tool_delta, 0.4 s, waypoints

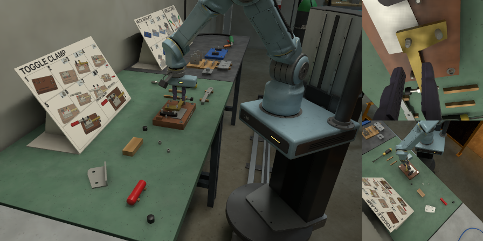R -16 445 984, 1 100 -1, -96 1 28, 23. Base. Camera 1363, 0 49 87, 100 -1 0

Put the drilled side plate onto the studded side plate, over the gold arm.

R587518479501508489503 B500500500
